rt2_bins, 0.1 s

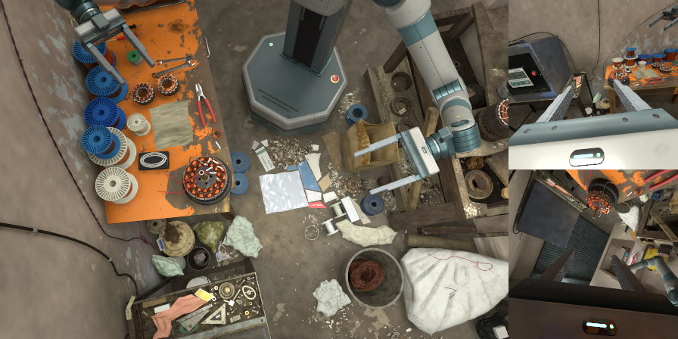R 664 -239 1066, 28 91 -30, -94 21 -25, 91. L 570 444 1018, 75 -62 -25, -64 -77 -2, 98. Camera 892 284 1897, -19 -12 -97, -52 85 0

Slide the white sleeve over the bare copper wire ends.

0 126 140 113 121 136 125 96 141 118 120 135 136 129 78
